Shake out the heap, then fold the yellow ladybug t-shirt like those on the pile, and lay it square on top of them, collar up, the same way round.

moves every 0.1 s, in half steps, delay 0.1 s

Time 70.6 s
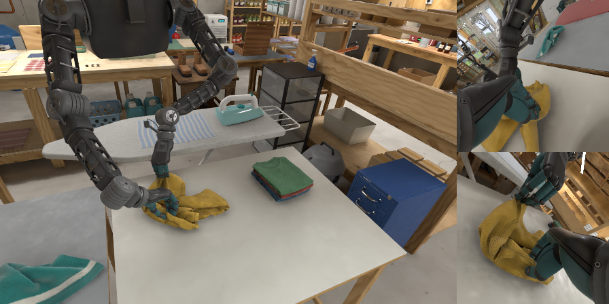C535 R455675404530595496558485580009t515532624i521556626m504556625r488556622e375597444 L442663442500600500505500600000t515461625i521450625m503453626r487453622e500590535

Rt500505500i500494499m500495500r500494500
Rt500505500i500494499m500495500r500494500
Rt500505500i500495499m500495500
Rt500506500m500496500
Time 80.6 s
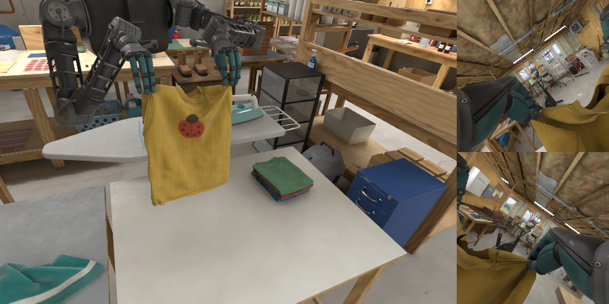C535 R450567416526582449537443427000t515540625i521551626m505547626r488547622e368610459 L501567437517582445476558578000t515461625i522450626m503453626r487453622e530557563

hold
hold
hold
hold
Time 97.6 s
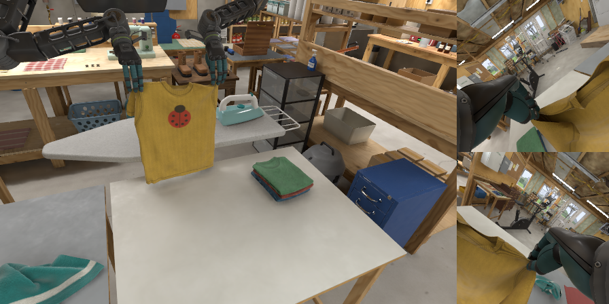C535 R431581451512597477544474414000t515541625i521551626m505547626r488547622e330556452 L491581475508597476472525593000t515461625i522450626m503453626r487453622e535518580

hold
hold
hold
hold
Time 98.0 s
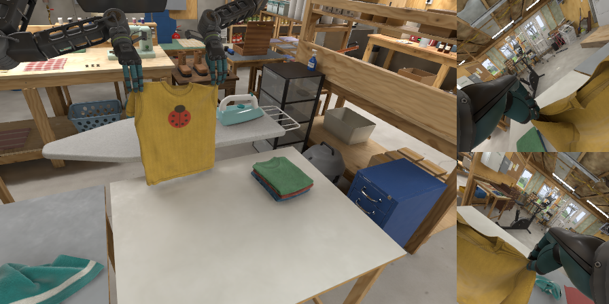C535 R431581451512597477544474414000t515541625i521551626m505547626r488547622e330556452 L491581475508597476472525593000t515461625i522450626m503453626r487453622e535518580

hold
R503508492 L503508492
R506516484 L506516484
R510528472 L510528472498500501500
R515538463 L515536465e499520472
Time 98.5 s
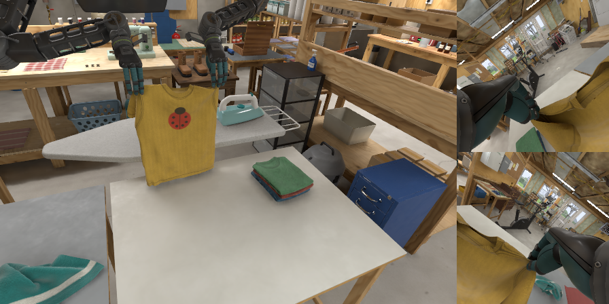C535 R432584448511597477544474414000t515541625i521551626m505547626r488547622e329556452 L492584472508597475472526592000t515461625i522450626m503453626r487453622e534520578

R518548455 L518546455e498526464
R520552450499500498500 L522550449e496530460
R521554447 L521556447e493534459
R522556449 L521556447
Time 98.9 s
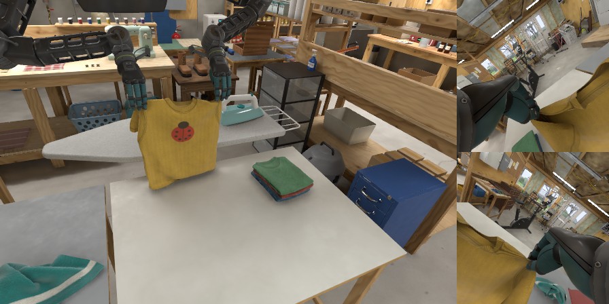C535 R436594438512597477544474414000t515541625i521551626m505547626r488547622e330556452 L496594462508597475472526592000t515461625i522450626m503453626r487453622e534526570

R522554449e513498494 L521556447
R520556450 L522556449
R521554447 L520556450
R521556447 L520556450
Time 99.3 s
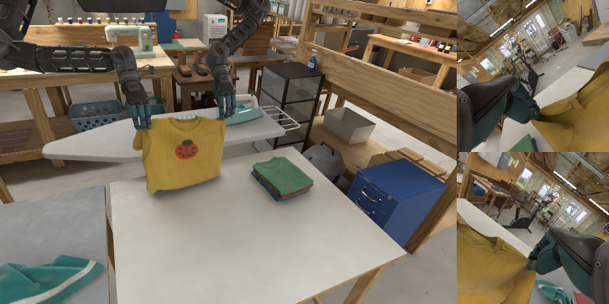C535 R441606427512597477543474414000t515541625i522551626m505547626r488547622e333557451 L500606451508597475472526592000t515460625i522450626m503453626r487453622e531533562

R519556448 L521556447
R520556450 L521556447
R520556450e532504497 L522556449e478526453
R521556447e536502498 L520556450e477526451
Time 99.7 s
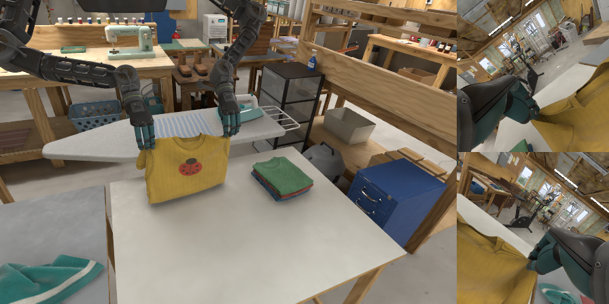C535 R445618416512597477543474414000t515541625i521551626m505547626r488547622e339558452 L505618440508597475472526593000t515460625i522450626m503453626r487453622e527540552

R521554447e539504499 L521554447498500501500e472526451
R521552447 L520554450
R520550455 L518550455
R516542461 L516542461500498500500
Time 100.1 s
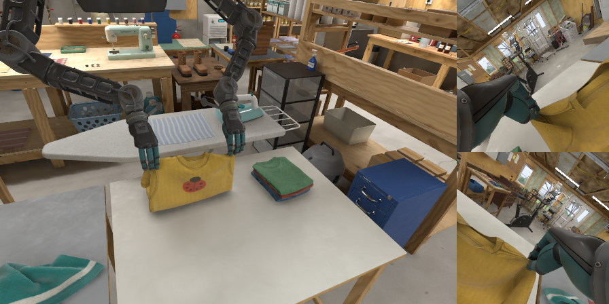C535 R449629406512597477543474414000t515541625i521551626m505547626r488547622e347559452 L509629430507596475472526592000t515460625i522450626m503453626r487453622e521546542

R511532469 L511532471
R508522477 L508522479
R506510489 L506512489
R503502497
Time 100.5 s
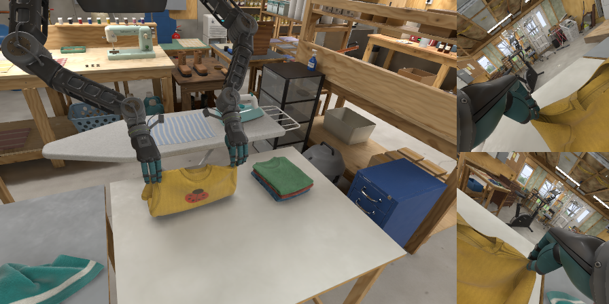C535 R451634401512597477543474414000t515541625i521551626m505547626r488547622e352560453 L511634425507596475472526592000t515460625i522450626m503453626r487453622e516548537

hold
hold
hold
L500500500
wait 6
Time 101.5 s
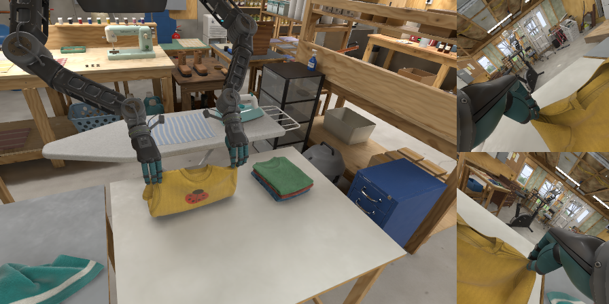C535 R451634401512597477543474414000t515541625i522551626m505547626r488547622e352559453 L511634425507596475471526592000t515460625i522450626m503453626r487453622e516549537

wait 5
Re498502494 Le506500499
L500498500
Re495510493 Le510506502
Re493514494 Le510508502
Re492518492 Le512512503
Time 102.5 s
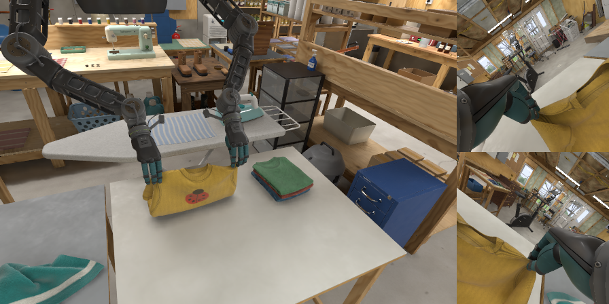C535 R451634401512596477543474414000t515541625i522551626m505547626r488547622e351561452 L511634425508596475471526592000t515460625i522450626m503453626r487453622e518550538

Re492516492 Le512510503
Re491518493 Le512512503
Re490522491 Le513514505
Re490524491 L499498498e515516504
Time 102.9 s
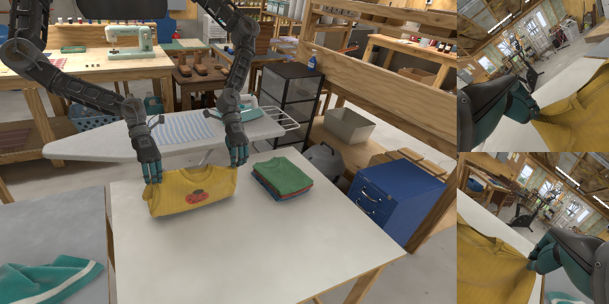C535 R451634401512597477543474414000t515541625i522551626m505547626r488547622e349565450 L511634425508596475471526592000t515460625i522450626m503453626r487453622e520552539

Re491524489 Le515516504
Re491526489 Le515516504
Re491528489 Le516518506
Re491530489 Le516520506
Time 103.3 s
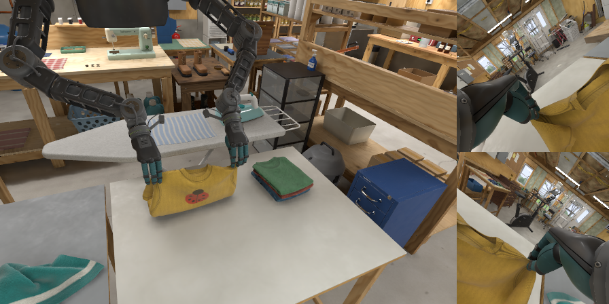C535 R451634401512596477543474414000t515541625i522551626m505547626r488547622e347571448 L511634425507596475471526592000t515460625i522450626m503453626r487453622e524556540

Re491530489 Le516520506
Re491532489 Le516520506
Re493532488 Le513522505
Re493532490 Le513522505
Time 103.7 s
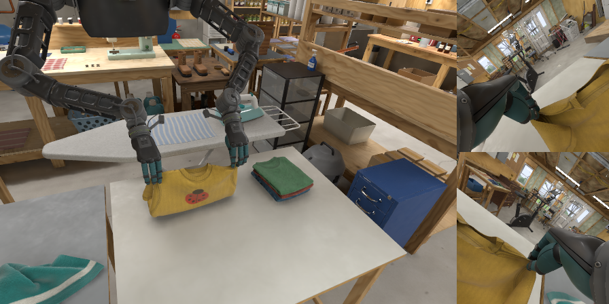C535 R451634401512596477543474414000t515541625i522551626m505547626r488547622e345577446 L511634425508596475472526592000t515460625i522450626m503453626r487453622e527560541

R499498498e493530490 Le511522506
Re495530489 L499498498e511522506
R500500500e495530489 Le511522506
Re496532491 Le511522504
